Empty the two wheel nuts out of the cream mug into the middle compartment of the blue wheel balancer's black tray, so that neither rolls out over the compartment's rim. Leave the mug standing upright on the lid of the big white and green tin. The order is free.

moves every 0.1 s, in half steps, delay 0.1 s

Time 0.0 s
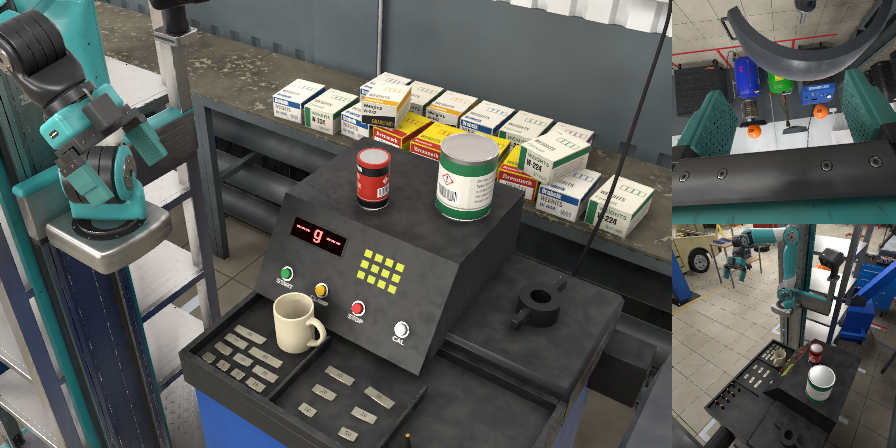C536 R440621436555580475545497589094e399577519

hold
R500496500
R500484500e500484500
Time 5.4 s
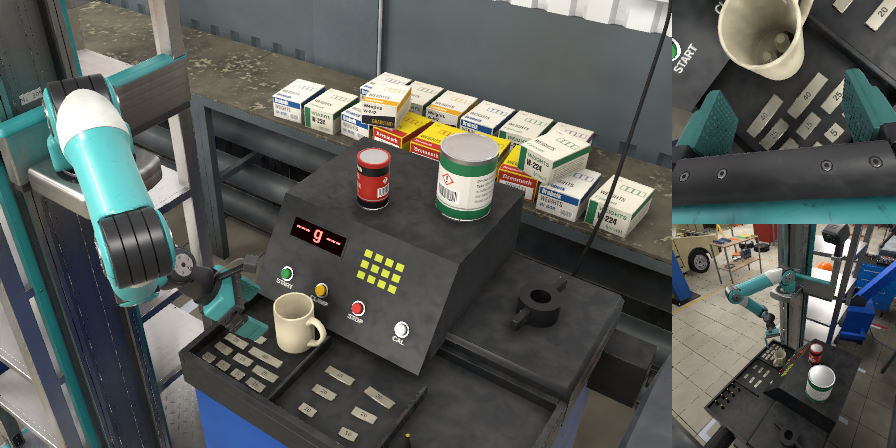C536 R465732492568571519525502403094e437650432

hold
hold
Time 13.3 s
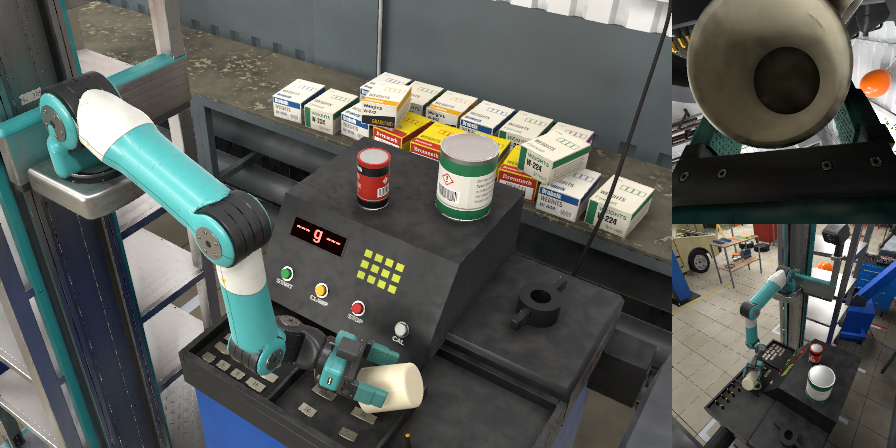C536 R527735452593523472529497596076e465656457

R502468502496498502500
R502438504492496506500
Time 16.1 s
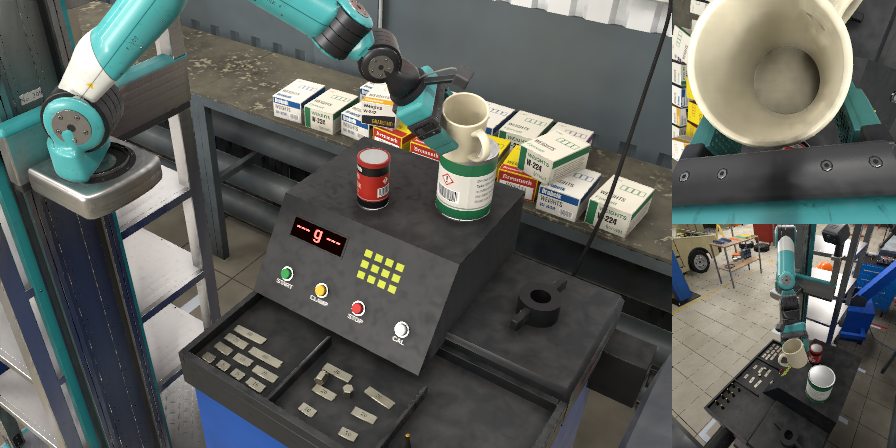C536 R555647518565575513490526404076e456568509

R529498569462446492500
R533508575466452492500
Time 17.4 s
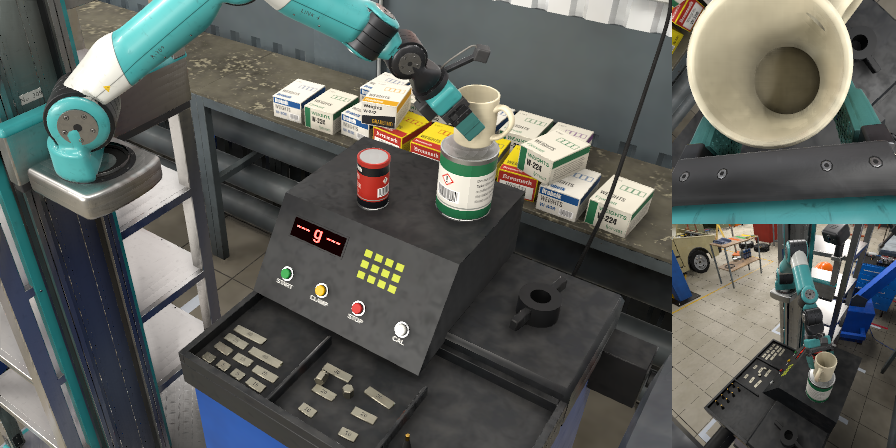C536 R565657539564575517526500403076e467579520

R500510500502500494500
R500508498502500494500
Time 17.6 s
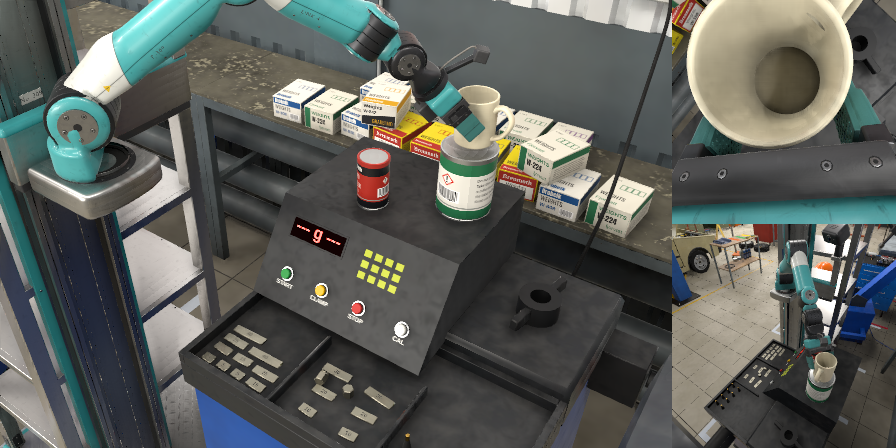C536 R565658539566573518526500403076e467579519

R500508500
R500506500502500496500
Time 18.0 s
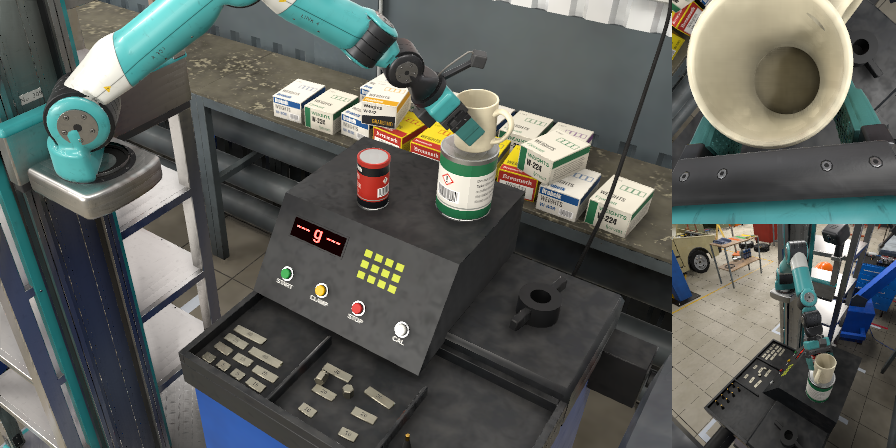C536 R565660539567572518526500403076e467580519

R500506500
R498504500
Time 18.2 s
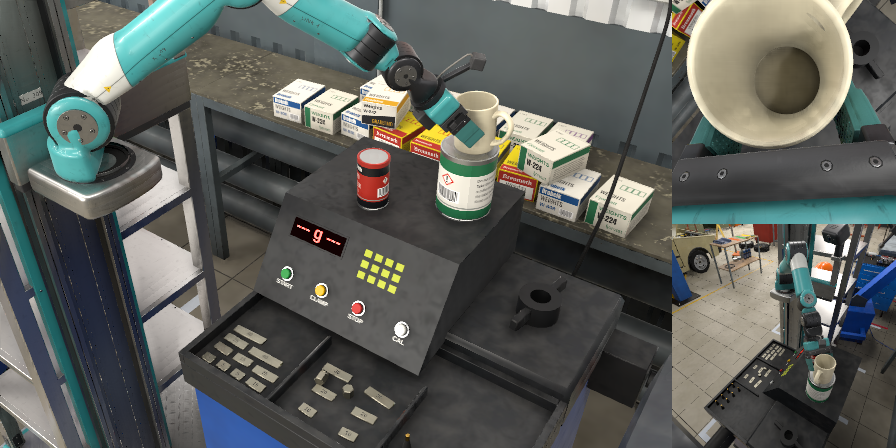C536 R565660539568572518526500403076e468581519

R500498500
hold
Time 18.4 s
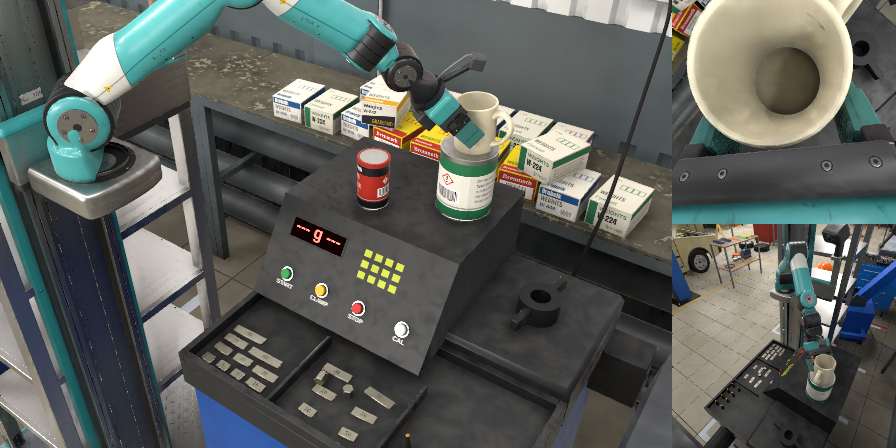C536 R565660539567572518526500403076e468580519

R500498500
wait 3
R500500500500500500518
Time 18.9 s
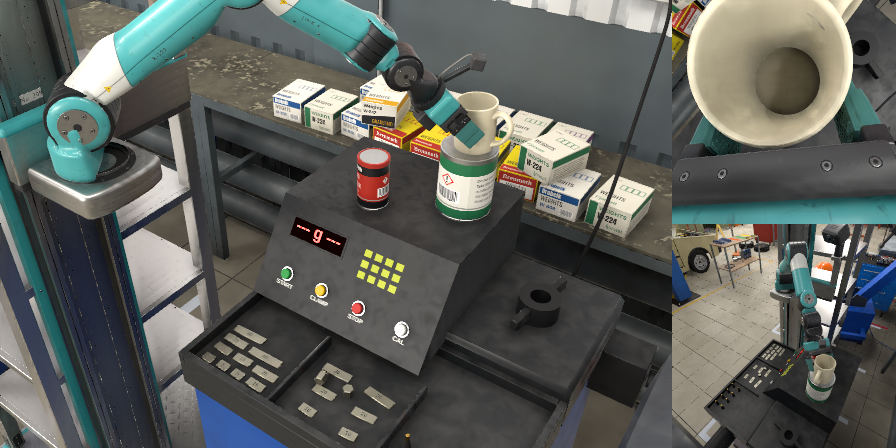C536 R565660539567572518526500403076e468581519

hold
hold
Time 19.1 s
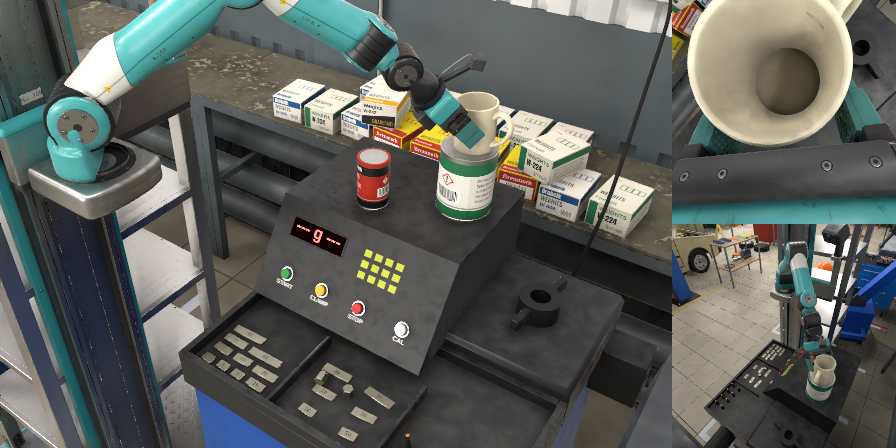C536 R565660539567572518526500403094e468581519

hold
R496496498
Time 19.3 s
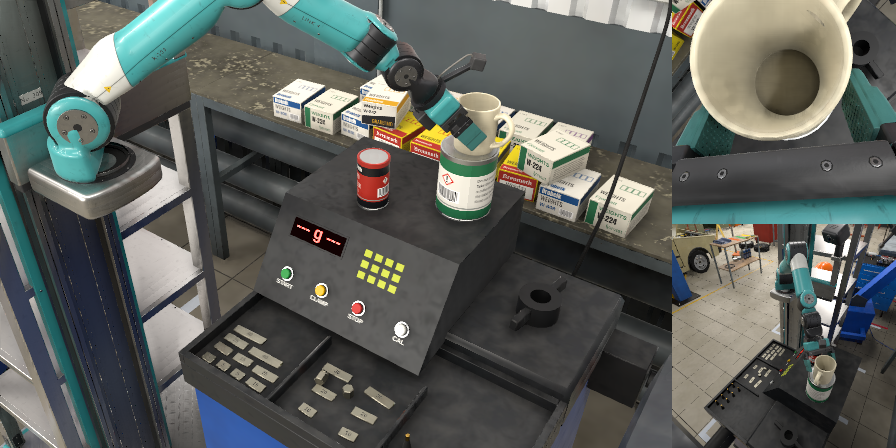C536 R565660539567572518526500403094e468581519

R484484497
R472470493
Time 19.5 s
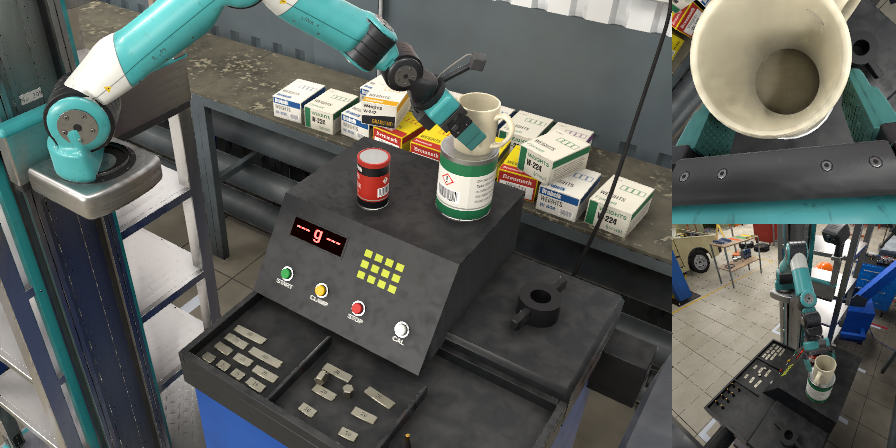C536 R563658538567572518526500403094e467579519

R462456490
R455444486
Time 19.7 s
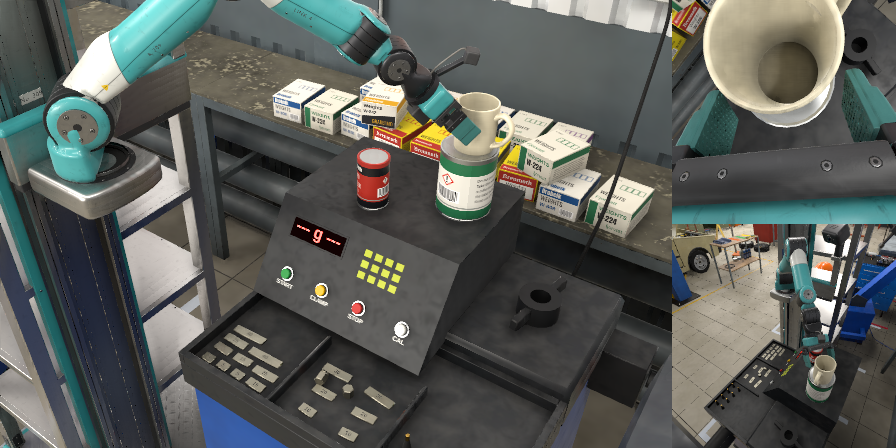C536 R559653537567572518526500403094e463575518

R447432484
R447430484
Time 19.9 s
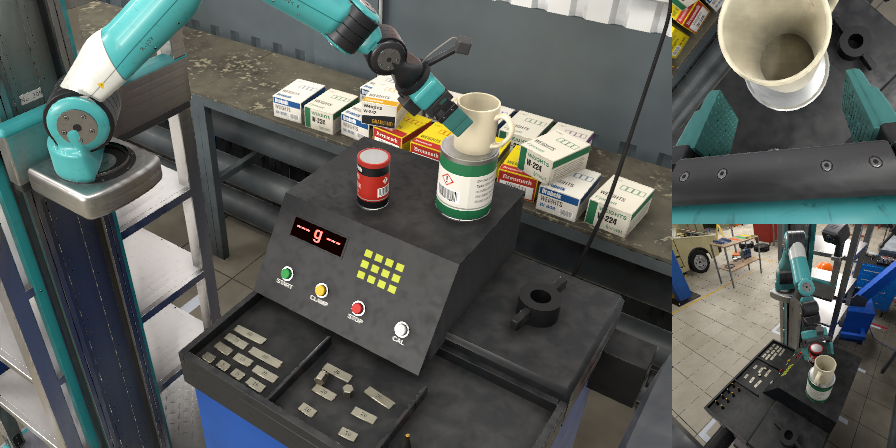C536 R555648536567572518526500403094e457569517

R453436486
R461442488
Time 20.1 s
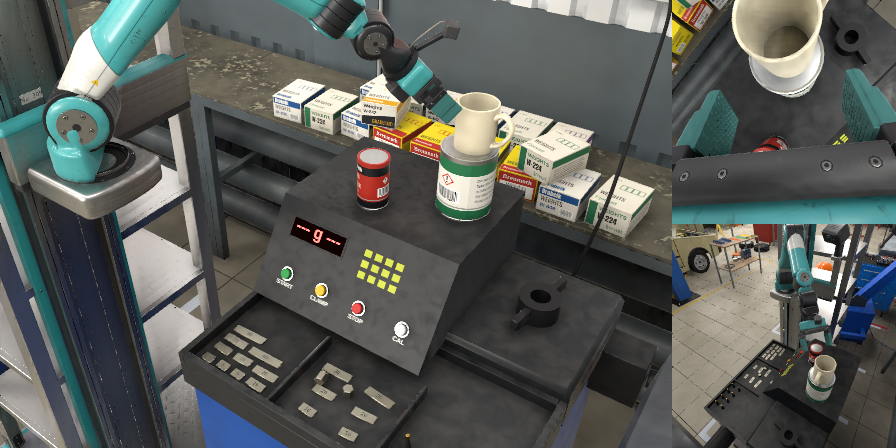C536 R549640535567572518526500403094e451564516

R470454491
R480466495
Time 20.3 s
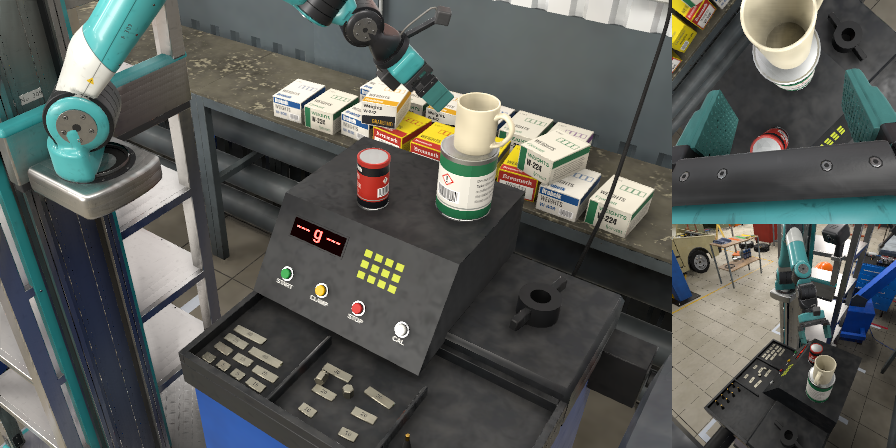C536 R546635534567572518526500403094e446560515

R490482496
R496494498
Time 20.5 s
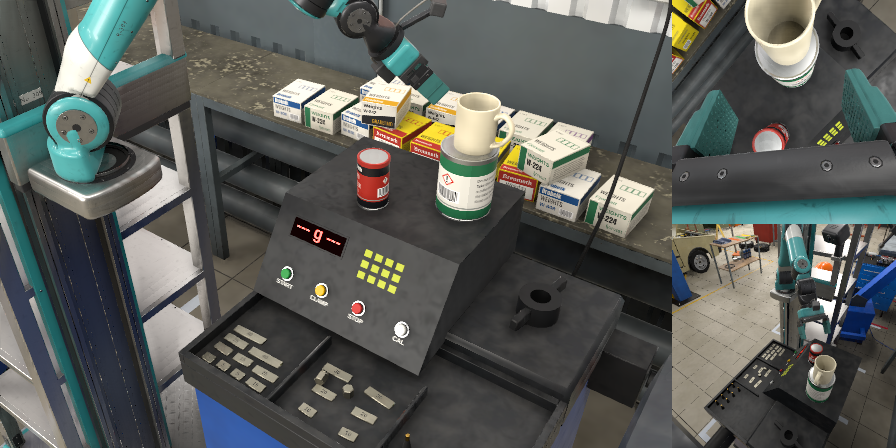C536 R545634534567572518526500403094e444559515

hold
hold
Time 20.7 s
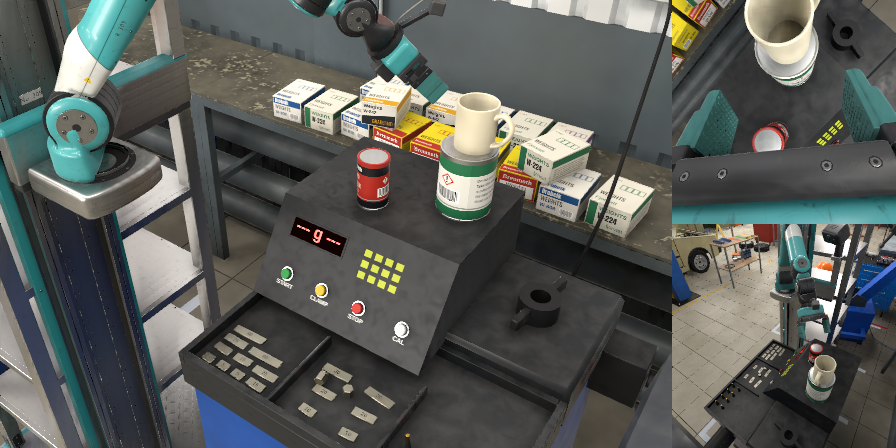C536 R545634533567572518526500403094e444559515

hold
hold
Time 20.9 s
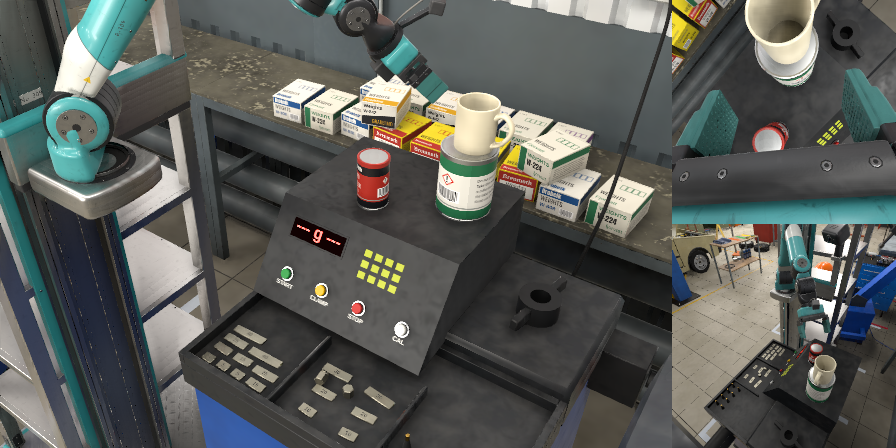C536 R545633533567572518526500403094e444559515

hold
hold
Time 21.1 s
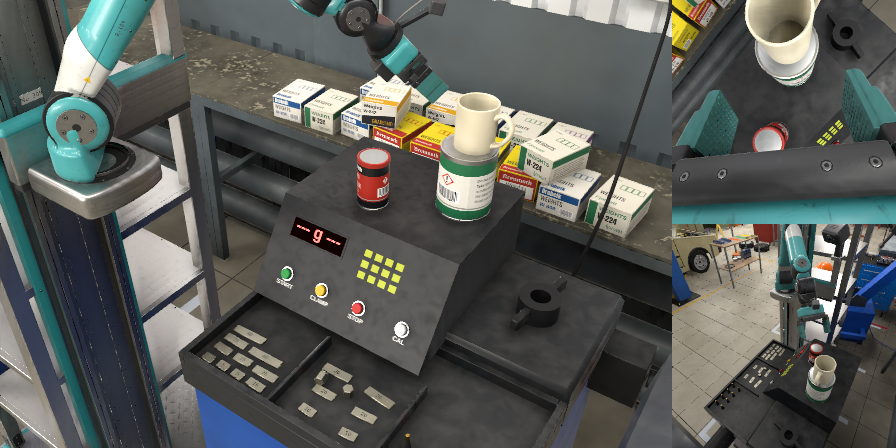C536 R545633533567572518526500403094e444559515

hold
hold
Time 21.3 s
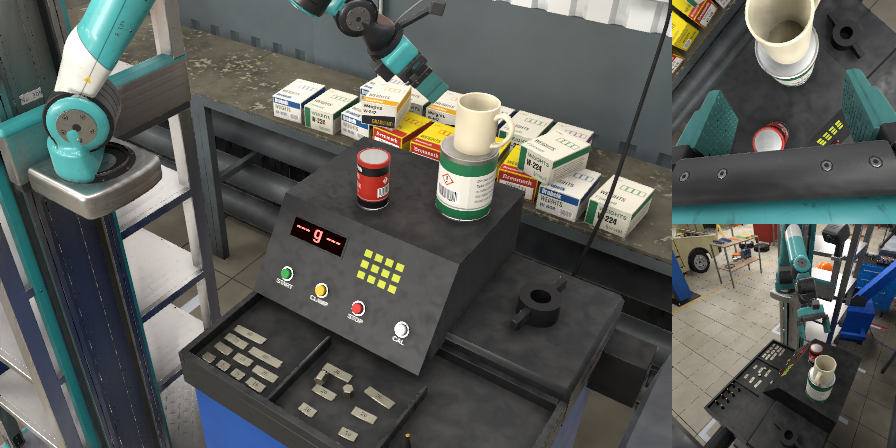C536 R545633533567572518526500403094e444559515

done
